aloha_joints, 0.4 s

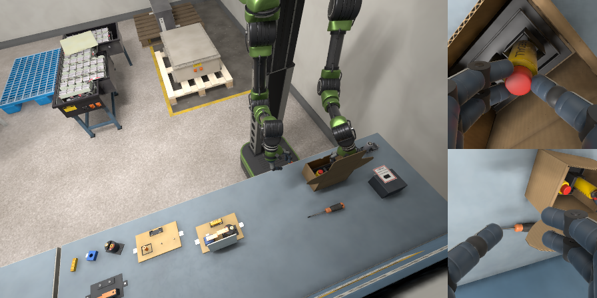R joints 19 7 117 -3 -102 -118, 518 -301 247, 20 49 -85, -29 86 42, 34, tips 0 -26 145, 12 25 147, -12 25 147. L joints -28 20 79 -33 -83 -116, 579 15 123, -5 -4 -100, 80 60 -6, 15, tips 0 15 144, 12 -16 146, -12 -17 147. Torso joints 783. Base. Camera 956 -722 1196, -56 17 -82, 38 92 -7
[-0.486, 0.352, 1.376, -0.569, -1.442, -2.017, 0.12, 0.000, 0.015, 0.144, 0.012, -0.016, 0.146, -0.012, -0.017, 0.147, 0.333, 0.129, 2.037, -0.057, -1.773, -2.063, 0.27, 0.000, -0.026, 0.145, 0.012, 0.025, 0.147, -0.012, 0.025, 0.147, 0.783, 0.000, 0.000, 0.000]

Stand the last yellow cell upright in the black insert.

[-0.485, 0.351, 1.295, -0.576, -1.370, -1.971, 0.00, 0.000, 0.010, 0.142, 0.012, -0.012, 0.145, -0.012, -0.011, 0.145, 0.333, 0.129, 2.037, -0.057, -1.773, -2.063, 0.27, 0.000, -0.026, 0.145, 0.012, 0.025, 0.147, -0.012, 0.025, 0.147, 0.783, 0.000, 0.000, 0.000]
